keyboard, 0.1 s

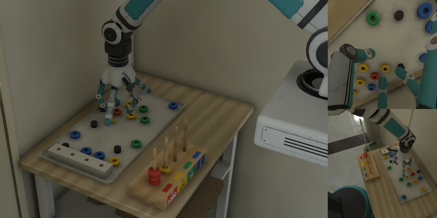R -111 811 1294, 0 100 -1, -87 1 50, 53, tips 0 -35 147, 113 -37 129, 20 28 147, -20 28 147, -112 -36 130. Base. Camera 915, 2 53 85, 100 -3 0

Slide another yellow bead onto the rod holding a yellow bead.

> a10 f12 w16
